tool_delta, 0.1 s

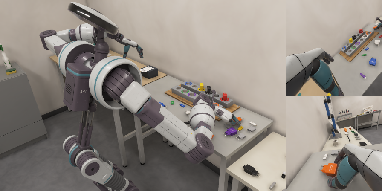R 492 987 1315, 63 71 32, 46 0 -89, 37, tips 22 18 153, 21 97 155, 9 54 93. L -142 683 1771, 0 100 0, -92 0 -39, 119, tips 22 14 152, 30 -130 154, 6 -130 154. Base. Camera 1008, -5 50 87, 100 9 0

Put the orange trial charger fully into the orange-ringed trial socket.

R500500500500500500493t500505500i501495500m500500500 L500500500 B500500500
